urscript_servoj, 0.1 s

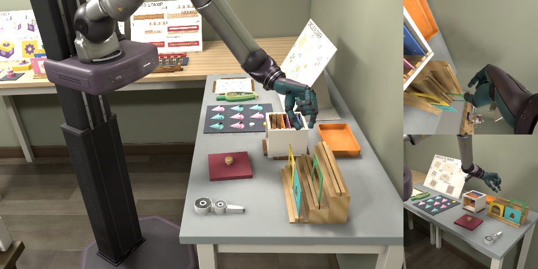R joints -6 63 28 94 46 -59 -95, 661 147 173, 45 -60 -66, 87 48 15, 7, tips 15 31 124, 15 62 126, 7 43 74, -10 40 66, -21 39 60. Torso joints 864. Base. Camera 981 -693 669, -54 67 -50, 81 59 -8
servoj([-0.0965, 1.0943, 0.4936, 1.6430, 0.7987, -1.0312, -1.6562])
rq_move(236)
set_thumb([0.015, 0.031, 0.124])
set_index([0.015, 0.062, 0.126])
set_middle([0.007, 0.043, 0.074])
set_ring([-0.010, 0.040, 0.066])
set_little([-0.021, 0.039, 0.060])
set_torso([0.864])
set_base([0.000, 0.000, 0.0000])

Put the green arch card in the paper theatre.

servoj([-0.0006, 1.0967, 0.4385, 1.5870, 0.6892, -0.9068, -1.6474])
rq_move(237)
set_thumb([0.015, 0.030, 0.125])
set_index([0.015, 0.063, 0.126])
